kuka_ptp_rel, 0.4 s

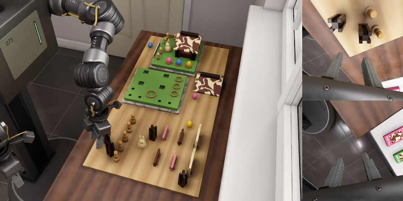R joints 144 67 -130 139 -83 20 -94, 339 -415 210, 0 0 -100, 94 -34 0, 40. L joints 103 -19 -109 71 -62 25 56, 460 -157 112, -12 -15 -98, 78 -63 0, 40. Torso joints 747. Camera 857 -702 1006, -22 65 -73, 94 33 0

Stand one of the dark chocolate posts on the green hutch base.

R: PTP_REL {A1 -0.34, A2 -0.23, A3 -0.02, A4 -0.02, A5 0.27, A6 -0.23, A7 0.21}
L: PTP_REL {A1 -2.39, A2 -3.23, A3 4.83, A4 -5.76, A5 -13.29, A6 -8.03, A7 -31.68}
SET_torso({t1 1.3})
